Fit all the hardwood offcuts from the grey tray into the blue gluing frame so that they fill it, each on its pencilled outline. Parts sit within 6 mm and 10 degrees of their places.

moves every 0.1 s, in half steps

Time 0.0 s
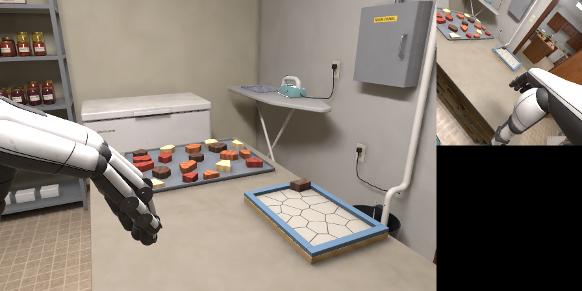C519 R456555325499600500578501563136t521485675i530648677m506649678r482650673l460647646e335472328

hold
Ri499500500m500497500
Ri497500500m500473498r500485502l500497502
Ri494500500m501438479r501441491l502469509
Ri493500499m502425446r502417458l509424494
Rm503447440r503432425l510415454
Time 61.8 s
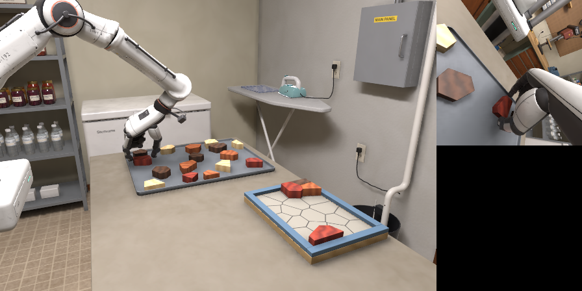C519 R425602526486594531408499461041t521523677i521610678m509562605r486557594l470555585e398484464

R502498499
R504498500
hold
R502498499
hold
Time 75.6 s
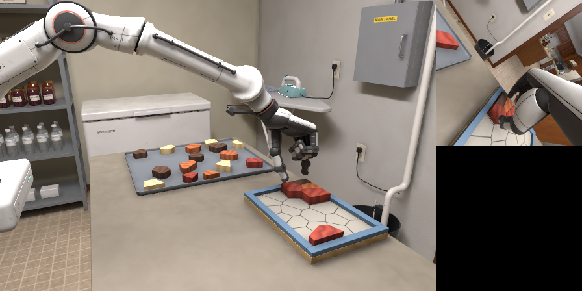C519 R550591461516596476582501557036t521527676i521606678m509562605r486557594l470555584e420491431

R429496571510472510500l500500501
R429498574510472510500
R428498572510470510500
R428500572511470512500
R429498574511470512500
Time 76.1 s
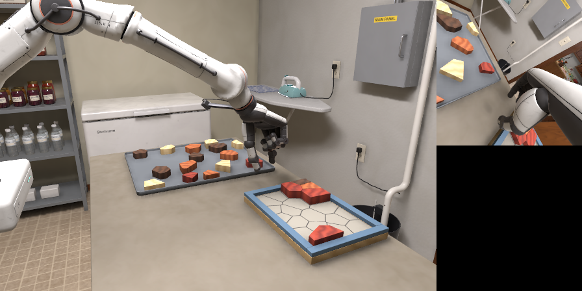C519 R531591481514598488564501577037t521526676i521607678m509562605r486557594l470555585e414483434

R430500573509470513500
R432502572509470513500
R429510574508470514500
R429514574507470512500
R436514567507472512500
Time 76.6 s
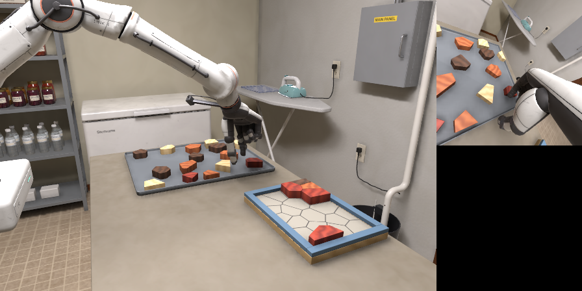C519 R512593501506600496540501592037t521526676i521607678m509562605r486557594l470555585e412482439

R445516558504476511500
R458514544503482510500
R469514531504488507500
R484506516505494504500
hold
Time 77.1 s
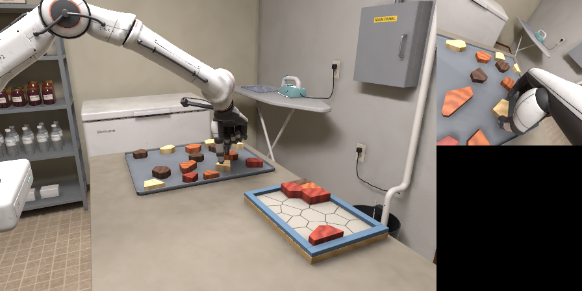C519 R502597512500600499525501597037t521526676i521607678m509562605r486557594l470555585e413485443

R497498499
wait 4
R499498498
hold
hold
R499502498
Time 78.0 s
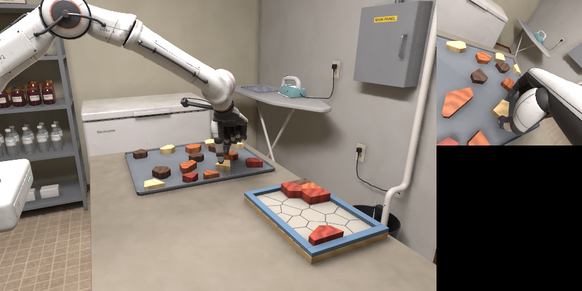C519 R501597512499600500525500597037t521526676i521607678m509562605r486557594l470555585e413486443

R499508498
R498516496
R498520496
R499522498
R500516500t500503500i500498500
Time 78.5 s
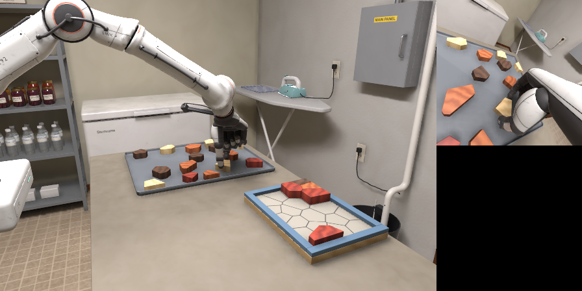C519 R501602512499600500525500597037t521526676i521607678m509562605r486557594l470555585e414488443

R499510498t500505500i500495500
hold
Rt500504500i500495500
Rt500499500i500499500
Rt500503499i500496499m500500498r500500498l500500498
Rt500505499i500494499m500499495r500500496l501500496
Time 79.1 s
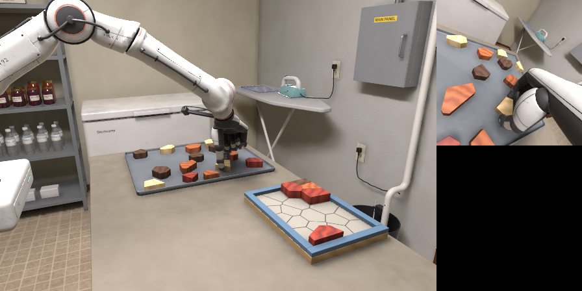C519 R501603512499600500525500597032t521529676i521603678m509562605r486557594l470555584e415488443

Rt500506499r500500496l501501496
Rm500500495r500500496l501501496
Rm500500495r500500496l501501496
R499488498r500500496
R499478498m500500496r500501496l500501497
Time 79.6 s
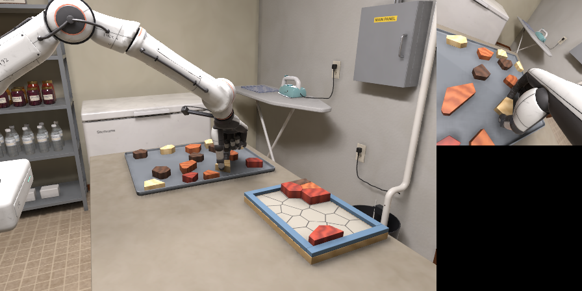C519 R501603512499600500525500597030t521530676i521602678m509561597r486557587l470557578e415488443

R499466498
R499462498m500501497r499501497l500501498
R503456494500506500500
R506456485498512501500t500506500m500501498r499502498l500501499
R511464478500520500500
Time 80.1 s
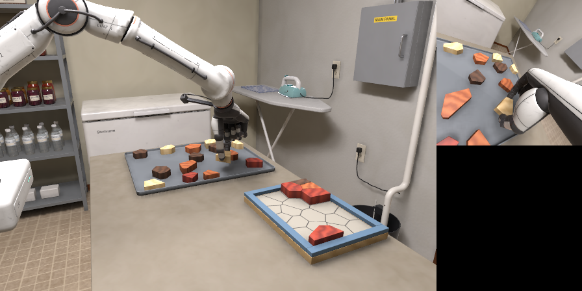C519 R502593511499600499530501596031t521530676i521602678m509563593r486559583l469558575e412483442

R512474473500526500500
R517482468500532500500
R519488464500536500500
R521494463499536498500
R521496463499536498500
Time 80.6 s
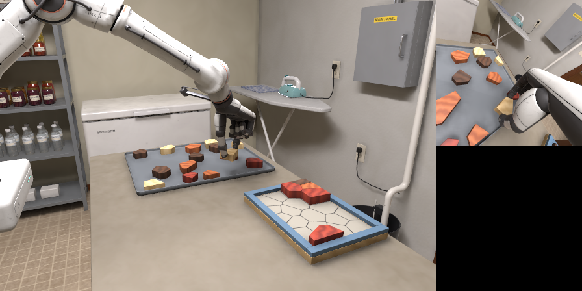C519 R507589502499600500557500582031t521531677i521602678m509563592r485560582l469559575e407477439

R519498464499538498500
R518498463499538498500
R519496464499536498500
R519498464497536499500
R519498464497536499500
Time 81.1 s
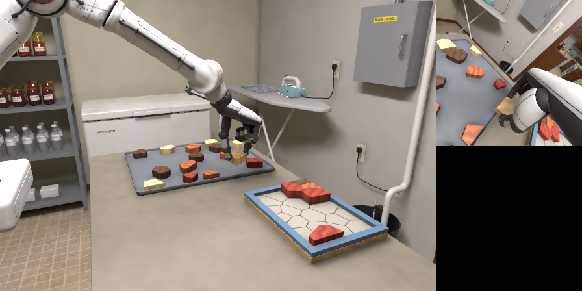C519 R513589493499600501582501557031t521531677i521602678m509563592r485560582l469559575e405474437

R519498464497538499500
R521498463497538499500
R521498463496536497500
R521498463496536497500
R519498464497538499500
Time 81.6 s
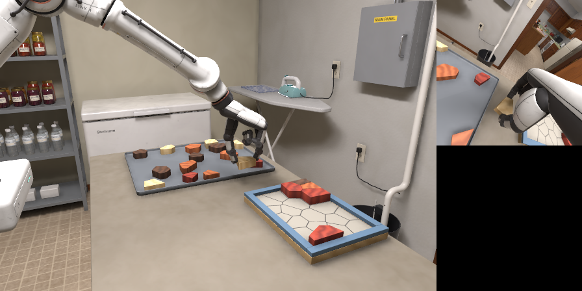C519 R519589483499600501597501525031t521531677i521602678m509563592r485560582l469559575e404473437

R521498463497536499500
R521498463496536497500
R521498463497538499500
R520498466497538499500
R522498465497536499500
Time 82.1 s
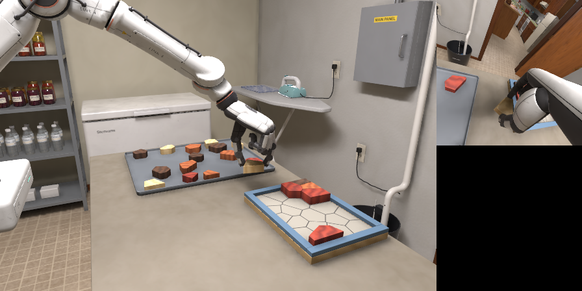C519 R524589474499600501600501494031t521531677i521602678m509563592r485560582l469559575e406475438

R519500464497536499500
R521498463496538500500
R521498463496538500500
R519500464497536499500
R519500464497536499500
